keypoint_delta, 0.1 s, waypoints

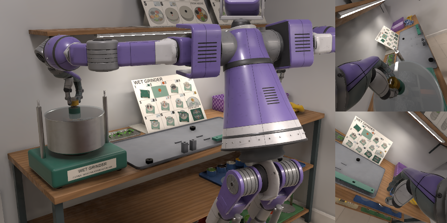R 534 318 1803, 0 100 0, -50 0 86, 16, tips 15 31 124, 23 62 126, 7 62 125, -10 40 66. L -362 324 1397, 1 100 -1, -37 -1 -93, 30, tips 15 -22 124, 24 -68 125, 6 -68 125, -10 -43 56. Base. Camera 610, 0 26 97, 100 0 0

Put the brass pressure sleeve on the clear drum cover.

R500501500500499500500499500t500500500i500500499m500500500r500500499 L500506500505500514494500488t501486497i499507498m500506498r500501501 B500500500
